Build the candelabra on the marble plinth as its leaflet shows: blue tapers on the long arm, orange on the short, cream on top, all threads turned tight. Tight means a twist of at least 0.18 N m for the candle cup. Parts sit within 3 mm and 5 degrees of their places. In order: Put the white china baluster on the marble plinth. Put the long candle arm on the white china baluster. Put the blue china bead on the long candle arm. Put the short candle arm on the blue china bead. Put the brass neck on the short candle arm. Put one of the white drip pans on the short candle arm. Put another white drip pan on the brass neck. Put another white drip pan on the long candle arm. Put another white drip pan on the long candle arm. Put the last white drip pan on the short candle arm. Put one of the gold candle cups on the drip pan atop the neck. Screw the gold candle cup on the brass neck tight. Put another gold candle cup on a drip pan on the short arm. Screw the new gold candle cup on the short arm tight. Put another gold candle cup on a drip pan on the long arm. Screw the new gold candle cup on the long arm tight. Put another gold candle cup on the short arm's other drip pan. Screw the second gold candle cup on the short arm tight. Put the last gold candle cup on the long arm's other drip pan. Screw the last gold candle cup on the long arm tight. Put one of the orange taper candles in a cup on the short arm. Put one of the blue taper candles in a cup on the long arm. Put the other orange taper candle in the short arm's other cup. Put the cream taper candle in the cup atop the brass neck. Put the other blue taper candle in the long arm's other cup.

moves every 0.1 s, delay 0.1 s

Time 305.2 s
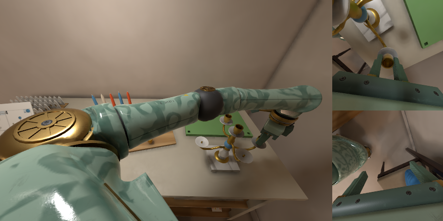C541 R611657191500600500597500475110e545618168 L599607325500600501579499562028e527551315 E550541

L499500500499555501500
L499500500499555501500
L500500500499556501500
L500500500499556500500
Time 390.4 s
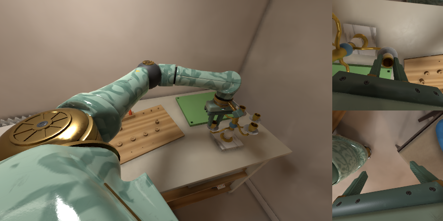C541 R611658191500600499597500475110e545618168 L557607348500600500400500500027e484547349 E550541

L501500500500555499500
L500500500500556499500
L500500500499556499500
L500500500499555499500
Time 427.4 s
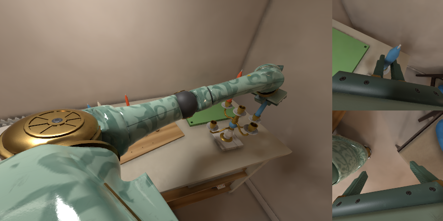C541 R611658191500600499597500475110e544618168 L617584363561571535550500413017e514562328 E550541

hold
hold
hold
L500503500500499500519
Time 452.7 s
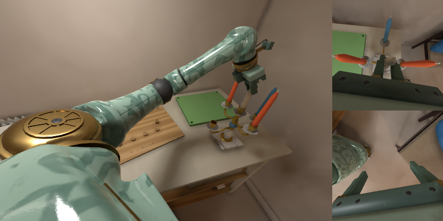C541 R611658191500600500597500475110e545618168 L587564355558581506511500401017e495559343 E550541

L500503500
hold
L500503499500500501519
hold
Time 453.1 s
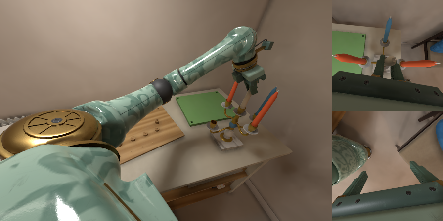C541 R611658191500600500597500475110e545618168 L587565355558582506511500401034e495559343 E550541

L500501500
hold
L498498499
L493490499
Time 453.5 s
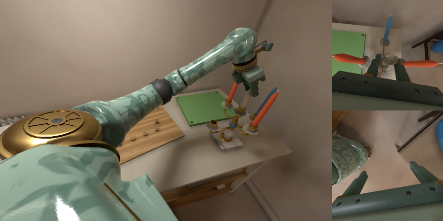C541 R611658191500600499597500475110e545618168 L587565355557582506511500401036e495559343 E550541

L486483500
L475482504499496501500
L464486509499492502500
L455492514499488503500
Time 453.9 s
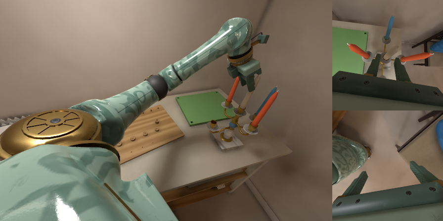C541 R611658191500600500597500475110e544618168 L577558356556582509516499401036e487556347 E550541

L449498516499485504500
L446502516499483505500
L446504515498482505500
L448505514498482505500
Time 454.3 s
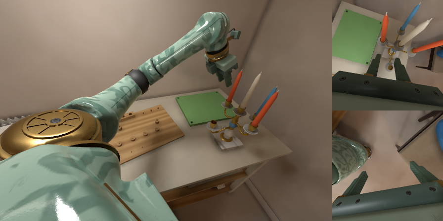C541 R611658191500600500597500475110e545618168 L554559363548585520540499408036e468553351 E550541

L450506513498482505500
L452506512497481505500
L453507510497481504500
L455508509498482503500
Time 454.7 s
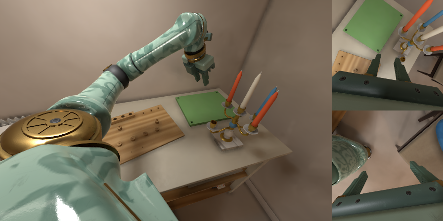C541 R611658191500600500597500475110e545618168 L536561367538588528561499421036e455549352 E550541

L456508508498482503500
L458508507497481503500
L459508507497481503500
L460508506498481502500
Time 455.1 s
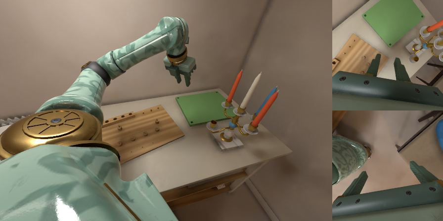C541 R611658191500600500597500475110e545618168 L515565371525591535582499443036e436545348 E550541

L461508506499481501500
L461509505499481501500
L462509504499482501500
L462509504499482501500
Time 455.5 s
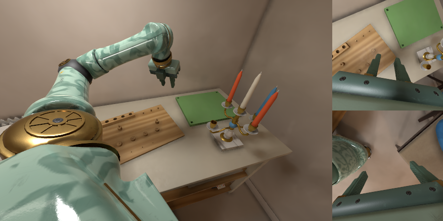C541 R611658191500600500597500475110e545618168 L499569373514591539595499468036e423541342 E550541

L462510504500481501500
L462510504501481501500
L462510503501482501500
L461510502501482500500
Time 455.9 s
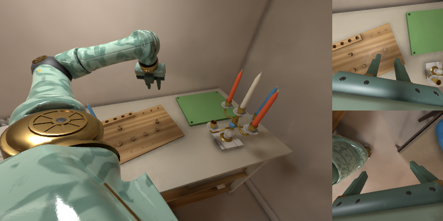C541 R611658191500600500597500475110e545618168 L482573375502591541600500496036e412537335 E550541

L461511502502481500500
L460511502502481501500
L460512502502482501500
L458513501503482501500
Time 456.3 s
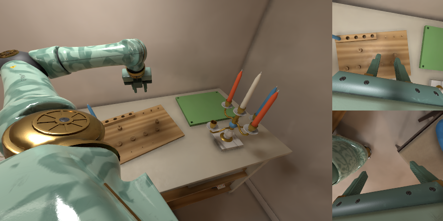C541 R611658191500600500597500475110e545618168 L467578375491590543598500520036e405532328 E550541

L457514500503482502500
L455515499503482502500
L454516499503482502500
L452517499504482502500e489492481
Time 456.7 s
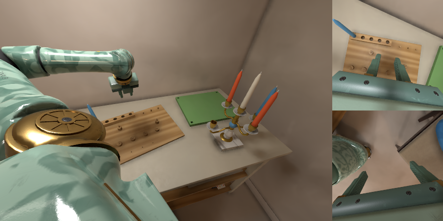C541 R611658191500600500597500475110e545618168 L446586376476587542587500549036e397525316 E550541

L450518498504482503500e491494483
L449519497503482503500e492494484
L449521496503483503500e494495486
L451521495503485504500e495498489
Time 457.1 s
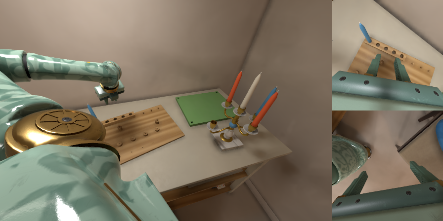C541 R611658191500600500597500475110e545618168 L424595375462584538571500571036e394523309 E550541

L454521494502487503500
L460519495501492502500
L467517496
L475514497
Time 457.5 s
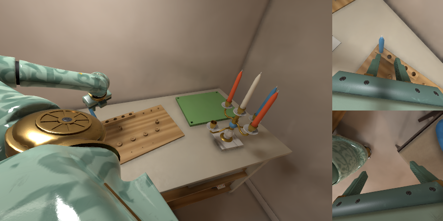C541 R611658191500600500597500475110e545618168 L408603373455582534561501579036e392522306 E550541

L483511498
L491506499
hold
hold
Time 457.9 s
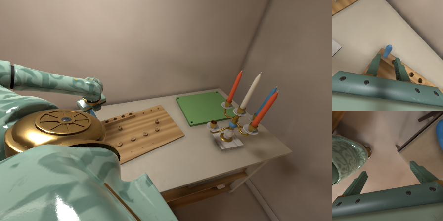C541 R611658191500600499597500475110e545618168 L401607372455582535562501579036e391522303 E550541

hold
hold
L496506503501500500500e499506501
L492513506e499509503
L489518508
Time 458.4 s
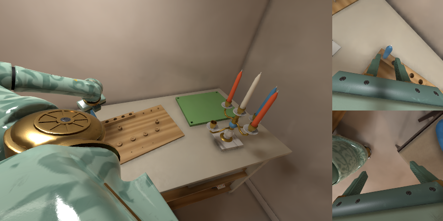C541 R611658191500600500597500475110e545618168 L400610373455582535561500579036e391524304 E550541

L488519508
L490517507
L493513506
L496506503
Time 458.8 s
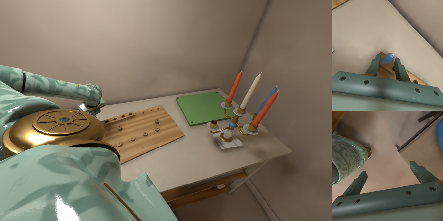C541 R611658191500600499597500475110e545618168 L395617377455582535561500579036e392527308 E550541

hold
hold
L500500500
L500500500501499499476
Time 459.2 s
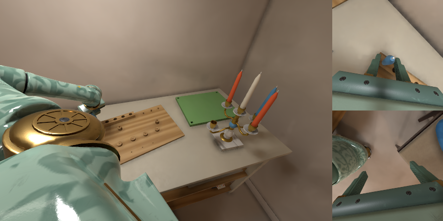C541 R611658191500600499597500475110e545618168 L395618377455582535562500579036e392527308 E550541

hold
L500500499500500500500
L500500500
L500498500
